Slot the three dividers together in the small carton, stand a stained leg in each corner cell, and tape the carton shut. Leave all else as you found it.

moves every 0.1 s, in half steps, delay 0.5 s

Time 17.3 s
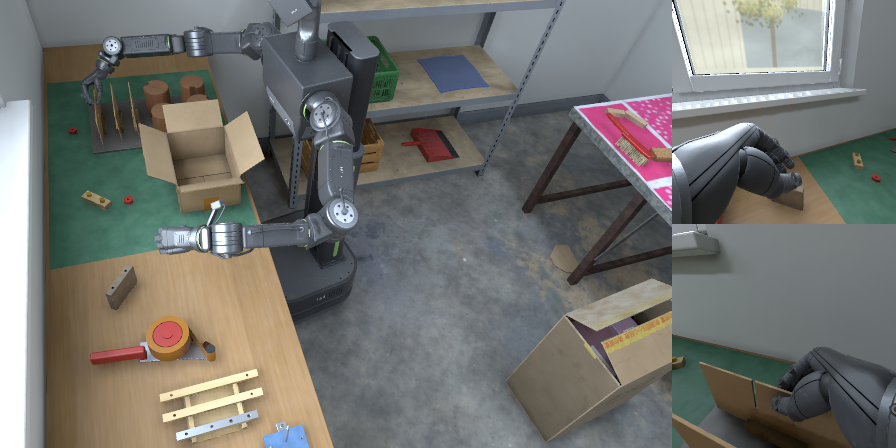C550 R326808625521577439406500467000t512532604i517544604m504544604r490558602l477559592e412764666 L428764452465574557593520531007t517471605i518451605m503451605r489450602l477443592e531753466

R502430501e497436498 L502430501e496438499
R504434501e498438496 L502434501e496440499
R504436501e498438496 L502436501e496440499
R504436501e496438495 L502436501e496440499
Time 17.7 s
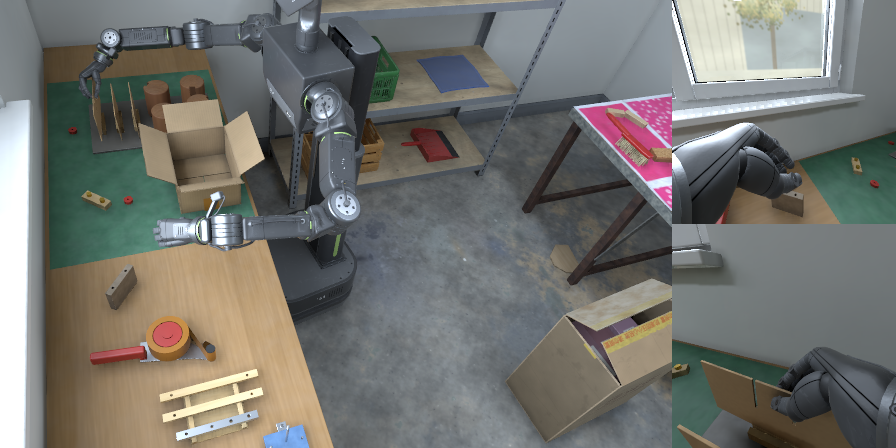C550 R327797625521577439406500467000t512533604i517544604m504544604r490558602l477559592e412755667 L429753452465574557593520531007t517471605i518451605m503451605r489450602l477443592e531744465

R503436499e496436495 L503438502e496438499
R503436499e496436492 L504438501e496438499
R502434501e496436495 L504436501e496438499
R503436502e496438495 L503436499e496438499
